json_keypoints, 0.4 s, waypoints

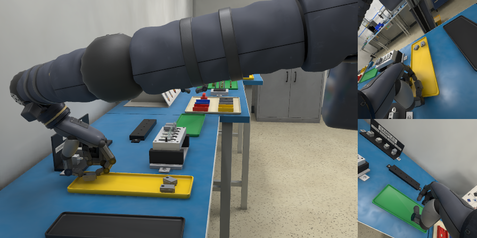R 554 -306 109, 0 0 -100, 94 33 0, 6, tips 17 32 107, 18 62 108, 7 43 74, -10 40 66, -22 39 59. L 573 182 13, 0 0 -100, 79 61 0, 13, tips 17 -27 106, 17 -66 108, 7 -44 71, -10 -40 63, -21 -39 56. Base. Camera 73 739 331, 44 -86 -26, -89 -45 -1
{"right": {"points": [553.5, -305.9, 229.3, 541.5, -309.9, 109.2, 565.8, -301.3, 109.3], "thumb": [17.5, 31.7, 106.7], "index": [17.9, 61.8, 108.0], "middle": [6.6, 43.2, 73.9], "ring": [-9.8, 40.1, 66.2], "little": [-21.6, 39.2, 59.5]}, "left": {"points": [572.5, 181.5, 132.6, 585.9, 191.8, 12.6, 559.5, 171.4, 12.5], "thumb": [17.3, -26.7, 106.3], "index": [17.3, -66.2, 108.0], "middle": [6.6, -43.9, 70.6], "ring": [-9.7, -40.4, 62.5], "little": [-20.7, -39.1, 56.5]}, "base": [0.0, 0.0, 0.000]}

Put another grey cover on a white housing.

{"right": {"points": [553.2, -305.1, 229.7, 541.6, -309.9, 109.7, 565.8, -301.4, 109.8], "thumb": [17.6, 32.1, 105.8], "index": [18.0, 61.7, 107.9], "middle": [6.6, 43.2, 73.6], "ring": [-9.9, 40.5, 66.1], "little": [-20.9, 39.1, 58.7]}, "left": {"points": [571.4, 178.7, 162.9, 578.5, 186.2, 42.9, 564.8, 171.6, 42.9], "thumb": [17.7, -33.5, 103.4], "index": [19.3, -55.9, 104.0], "middle": [6.6, -44.0, 66.6], "ring": [-9.6, -40.4, 58.5], "little": [-20.7, -39.8, 53.1]}}
